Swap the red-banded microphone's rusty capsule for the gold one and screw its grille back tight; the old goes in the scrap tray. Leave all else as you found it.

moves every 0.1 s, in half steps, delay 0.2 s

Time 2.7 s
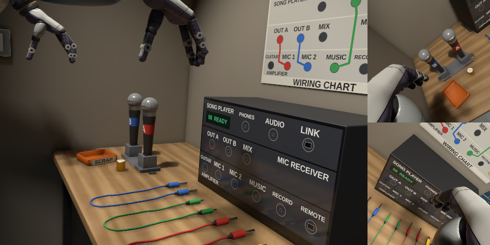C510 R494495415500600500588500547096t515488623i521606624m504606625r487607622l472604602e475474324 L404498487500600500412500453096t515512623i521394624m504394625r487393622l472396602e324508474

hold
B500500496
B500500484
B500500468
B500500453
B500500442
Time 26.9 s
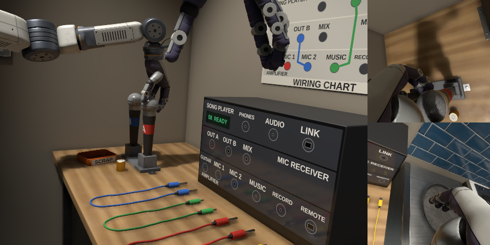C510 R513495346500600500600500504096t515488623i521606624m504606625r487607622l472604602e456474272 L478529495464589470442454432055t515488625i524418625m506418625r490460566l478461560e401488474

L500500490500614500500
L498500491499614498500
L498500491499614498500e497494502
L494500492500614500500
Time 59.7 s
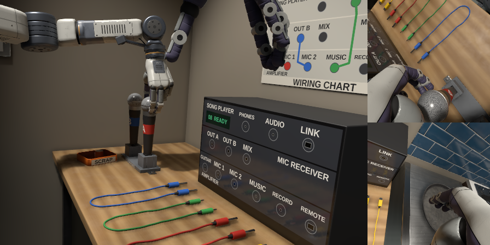C510 R513495346500600500600500504096t515488623i521606624m504606625r487607622l472604602e456474272 L477528494476588540444454569055t515488624i524418625m506418625r490460566l479461559e400482475

L506500508502388499500
L502500509500390500500
L502500509500390500500e496490501
L499500508500388500500e498494501
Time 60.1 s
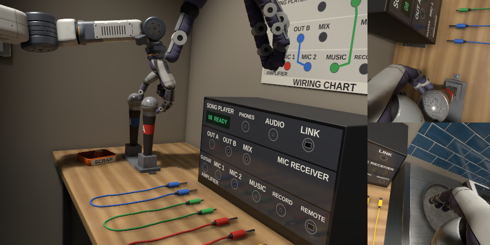C510 R513495346500600500600500504096t515488623i521606624m504606625r487607622l472604602e456474272 L478528494456588515412454514055t515488624i524418625m506418625r490460566l479461559e400482475

L497500510502388499500
L496502508500388500500
L495498506500386500500
L494500505500388500500e500498500
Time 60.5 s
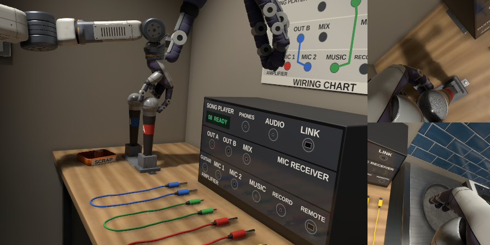C510 R513495346500600500600500504096t515488623i521606624m504606625r487607622l472604602e456474272 L477528495460589477431454444055t516488624i524418625m506418625r490460566l479461559e399482475

L492500503500390500500e500496500
L491500502500390500500e503496500
L491500502500390500500
L490500500500388500500
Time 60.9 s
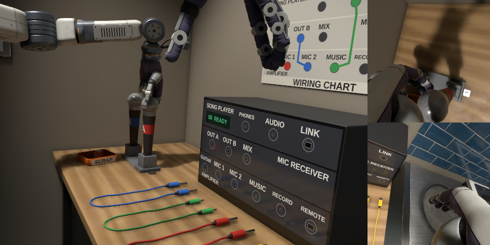C510 R513495346500600500600500504096t515488623i521606624m504606625r487607622l472604602e456474272 L477528495490588454495454411055t516488624i524418625m506418625r490460566l479461559e399482475

L490500497500388500500
L492500493500388500500
L495500494498412501500t499495500i500505500m500505500
L498500497498452501500
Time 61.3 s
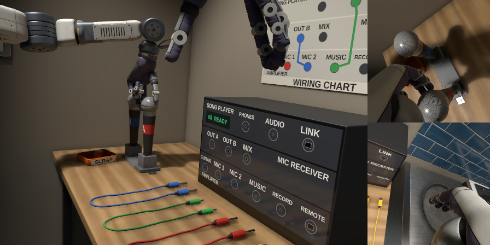C510 R513495346500600500600500504096t515488623i521606624m504606625r487607622l472604602e456474272 L476528495528589463563454437055t516488624i524418625m506418625r490460566l479461559e399482475

L498500501500484500500t500495500i500505500m500505500
L501500502500496500500t501495500
Lt502480497i499509499m500508498r500500498l500500498
Lt503467492i498516497m499515496r500500497
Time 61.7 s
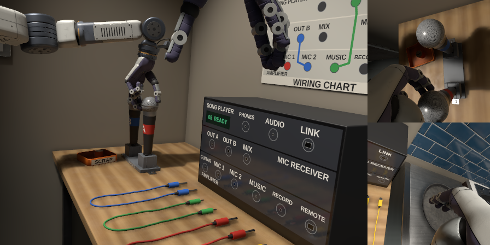C510 R513495346500600500600500504096t515488623i521606624m504606625r487607622l472604602e456474272 L476528495538588473580454461049t515486625i524422626m506422625r490460566l479461559e400483475

Lt503463489i498518496m499517494l501500497
Lt503464489i498520496m499519494r500500497
L501500502500522500500t503467490i498519496m500518495r500500497l501499498
L502502503500556500500t503470492i498517497m500516496l501499498
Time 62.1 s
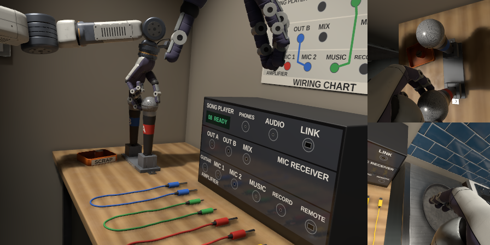C510 R513495346500600500600500504096t515488623i521606624m504606625r487607622l472604602e456474272 L476528495538588473580454461045t515483624i524423625m506423625r490460563l479461556e400483475

L506502505500584500500t502474494i498515498m500514497r500500497l500500498e498490501
L508502504500602500500t501478495i499512498m500511497l500500498
L510502503500608500500t501482497i499510499m501510498r500499497l500500498
L510502500500612500500t500485498i499509499m501508498l500499498
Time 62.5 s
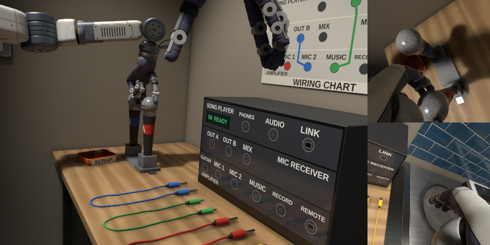C510 R513495346500600500600500504096t515488623i521606624m504606625r487607622l472604602e456474272 L477528495517588456546454424046t515483624i524422626m505423625r490460559l479460554e400482475

L512502499502612499500t500486498r500499498l500499498
L509502496502612499500i499508499m500507498r500499498
L508502494500614500500t501482497i499509499m500508498l500499499
L507502492500612500500t501478496i499511498m500510498r499499499e497492502
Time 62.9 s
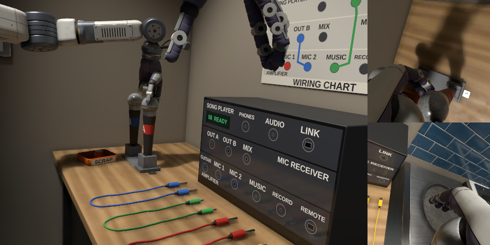C510 R513495346500600500600500504096t515488623i521606624m504606625r487607622l472604602e456474272 L477528495484589456483454413047t515485625i524423626m506423625r490459557l478459552e400482475

L506502491500612500500t501476495i499512498m500511497r499498499
L503500490500612500500
L501500492500612500500
L500502490500614500500t501477495
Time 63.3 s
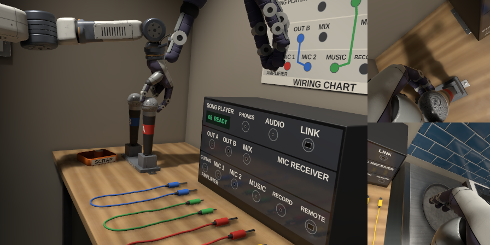C510 R513495346500600500600500504096t515488623i521606624m504606625r487607622l472604602e456474272 L478528494455588487420454463046t515484624i524423626m506424625r490457556l478458551e400481475

L497500490500612500500
L496500491499612498500
L492500493499610498500
L492500496500612500500t501478496i499511498m500510497e500498500
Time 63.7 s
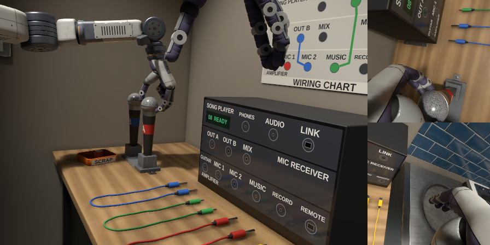C510 R513495346500600500600500504096t515488623i521606624m504606625r487607622l472604602e456474272 L478529494458588521416454527046t515484624i524423626m506424625r490457556l478458551e400482475

L492500496500612500500e500494500
L490500497500612500500e500498500
L490500500500612500500
L490500503500614500500
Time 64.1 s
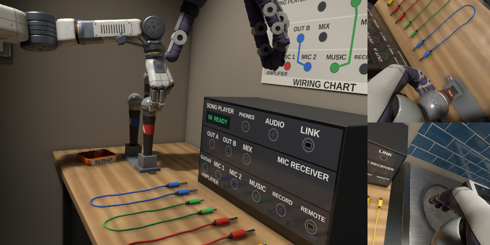C510 R513495346500600500600500504096t515488623i521606624m504606625r487607622l472604602e456474272 L477529493488589545463454581046t515484624i524423626m506423625r490457556l478458551e399482475

L491500504498612501500
L492500506498612501500t501479496i498510498e502492499
L494500505500590500500t500490499i499505499m500505499
L497500502500556500500t500501500i501500500m500499500
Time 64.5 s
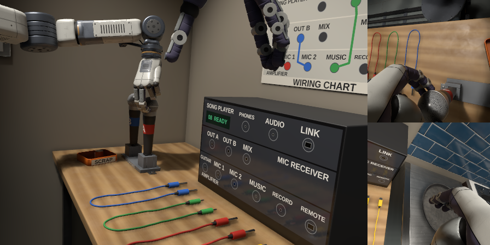C510 R513495346500600500600500504096t515488623i521606624m504606625r487607622l472604602e456474272 L476529494526589539536454581046t515484624i524423625m506423625r490457556l478458551e399482475

L498500501501528502500t500502500i500498500m500498500
L500500500501510502500t500504500i500496500m500496500
L500500500500502500500i500496500m500496500
Lt500503500
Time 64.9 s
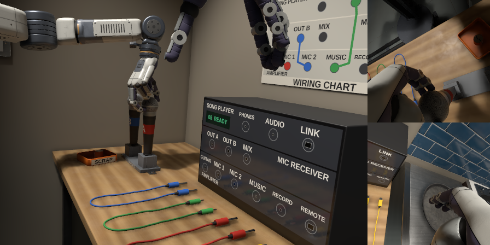C510 R513495346500600500600500504096t515488623i521606624m504606625r487607622l472604602e456474272 L476529494538589527563454562051t515487624i524421625m506421625r490457556l478458551e399481475

Lt500501500i500499500m500499500r500502504l500502504
L503500498500470500500r500501504l500501503
L506500495500426500500t500499500i499500500r500502507l501502506
L508502494500398500500r500500504l501500503
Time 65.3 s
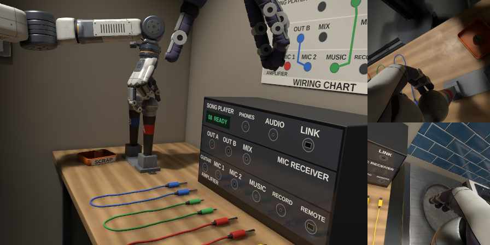C510 R513495346500600500600500504096t515488623i521606624m504606625r487607622l472604602e456474272 L476528494537589528562454564056t515489624i524418625m506418625r490458558l478459553e399481475

L509500496500390500500r500500504l500500503
L509500498500388500500r500500502l500500502
L510500500500388500500r500500502e500498500
L508500501500390500500e498496501
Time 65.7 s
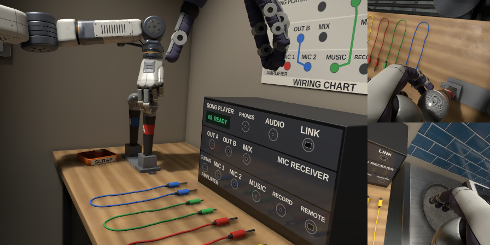C510 R513495346500600500600500504096t515488623i521606624m504606625r487607622l472604602e456474272 L477529493508589546502454589056t515489624i524418625m506418625r490459563l478460557e400482475

L508498504500390500500r500501501l501500501
L506500505502388499500r500501501
L508500507502386499500
L506500508499390498500r500500501l500501501e497492502
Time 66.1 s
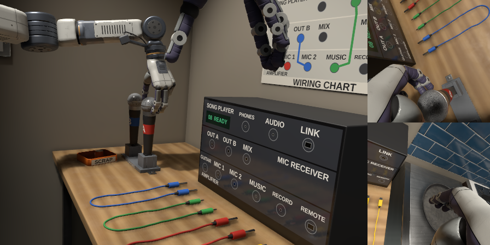C510 R513495346500600500600500504096t515488623i521606624m504606625r487607622l472604602e456474272 L477529494467588534429454553056t515489624i524418625m506418625r490460565l479460559e400482475

L503500508499390498500
L500500510500388500500
L499500508500390500500
L499500508500390500500
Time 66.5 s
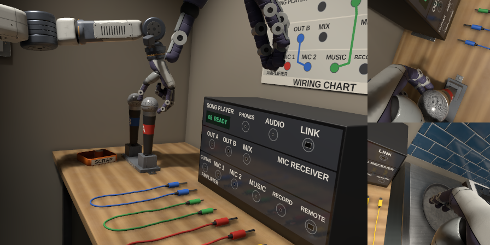C510 R513495346500600500600500504096t515488623i521606624m504606625r487607622l472604602e456474272 L478529494454589503411454493056t515489624i524418625m506418625r490460566l478461560e399481475

L496500508501388502500
L495500506501386502500
L494500505500388500500e500496500
L491500504500388500500
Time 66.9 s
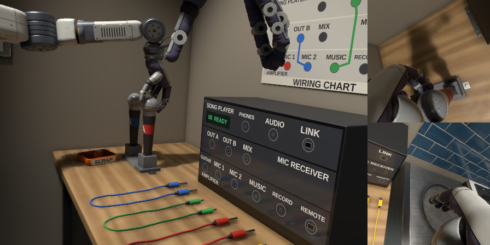C510 R513495346500600500600500504096t515488623i521606624m504606625r487607622l472604602e456474272 L477529495469588465453454425056t515489624i524418625m506418625r490460566l478461560e400482475

L491500504500388500500
L491500502500390500500
L490500497500390500500
L492500496500390500500
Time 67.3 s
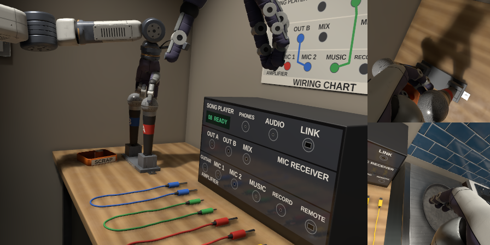C510 R513495346500600500600500504096t515488623i521606624m504606625r487607622l472604602e456474272 L477529495501588453516454413056t515489624i524418625m506418625r490460566l478461560e399482475

L492500496500390500500t500499500i500501500m500501500e503498500
L494500495498414501500t500495500i500505500m500505500
L496500498498454501500
Lt500495500i500505500m500505500
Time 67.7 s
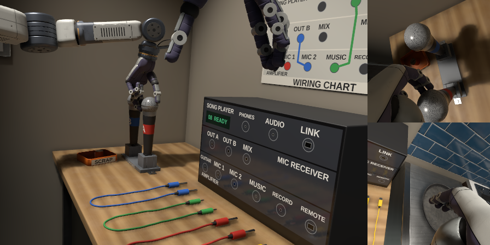C510 R513495346500600500600500504096t515488623i521606624m504606625r487607622l472604602e456474272 L476529495534589469574454451055t515488624i524418625m506419625r490460566l478461560e399483475

L502500499500498500500t500499500i500501500m500501500
Lt501484497i499507499m500507498r500500498l501499498
Lt503470493i499513498m500513496r500500497l501500497
Lt504463489i498518496m500517494l501500497
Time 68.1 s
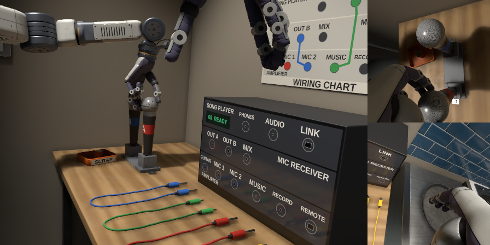C510 R513495346500600500600500504096t515488623i521606624m504606625r487607622l472604602e456474272 L476529494538588473580454461048t515485624i524422625m506422625r490460566l479461560e400483475

Lt503465490m500517495r500500497l501500497
L502500503500522500500i498519496m500518495r500500497
L504502505500556500500t503468491i498518496m500517495l501500498
L506502505500584500500t502472493i499515497m500515496r500500497l500500498
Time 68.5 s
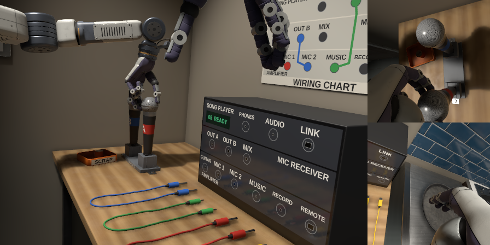C510 R513495346500600500600500504096t515488623i521606624m504606625r487607622l472604602e456474272 L476528495536588470577454456045t515483624i524423625m506423625r490460562l479461556e400483475

L508502504500602500500t502475495i499513498m500512497l500500498
L510502503500610500500t501479496i499511499m500511498r500499497l500500498
L511502502502612499500t501481497i498510499m500510498l500499498
L510502500502612499500t501483497i498509499m500509498r500499498e497492502
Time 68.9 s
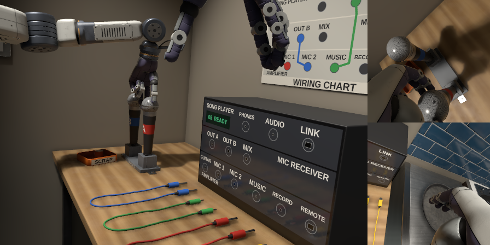C510 R513495346500600500600500504096t515488623i521606624m504606625r487607622l472604602e456474272 L477529495508588453529453416046t515484624i524423625m506423625r490460559l479461553e400482475

L509502496500612500500t501484497m500508498
L508502494500612500500t501482497r500499499l500499499
L507502492502614499500t501479496i499510498m500510497
L506500491502612499500t501476495i499512498m500511497r499499499l500499499
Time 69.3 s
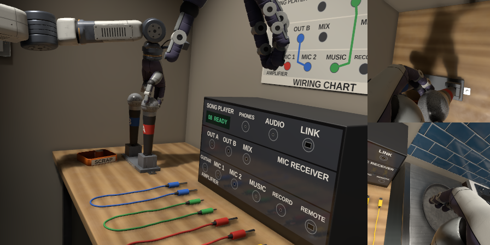C510 R513495346500600500600500504096t515488623i521606624m504606625r487607622l472604602e456474272 L477529495475588460465453419046t515484624i524423626m506423625r490459557l479460552e400481475

L504502492500612500500t502475495m500512497r499499499
L503502490500612500500t502474495
L500500490500612500500t502475495r500499499e498498501
L497500490500612500500e497494502
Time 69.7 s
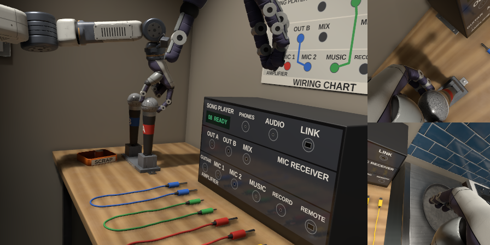C510 R513495346500600500600500504096t515488623i521606624m504606625r487607622l472604602e456474272 L478529494453588498413454481046t515484624i524423625m506424625r490458556l478459551e400482475

L494502492499612498500e497500502
L492500493499612498500e497498502
L492500493500612500500t501476495m500511497
L492500496500612500500
